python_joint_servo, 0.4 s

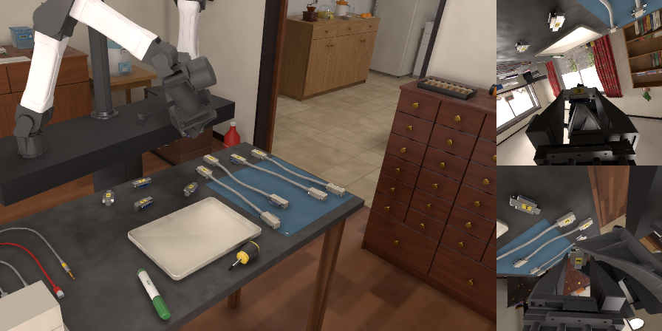R joints 35 20 99 35 57 -6, 346 7 162, -2 66 -75, -74 50 45, 40. L joints 52 3 155 -53 104 -8, 343 12 155, 77 -59 -24, 63 75 19, 54. Camera 1087 -762 617, -51 73 -46, 79 60 8
right.servo_j([0.606, 0.357, 1.724, 0.614, 0.991, -0.099])
right.gripper.move(0.040)
left.servo_j([0.915, 0.054, 2.703, -0.933, 1.824, -0.138])
left.gripper.move(0.054)

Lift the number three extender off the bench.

right.servo_j([0.583, 0.334, 1.719, 0.685, 0.983, -0.122])
left.servo_j([0.905, 0.045, 2.703, -0.898, 1.807, -0.146])
left.gripper.move(0.044)
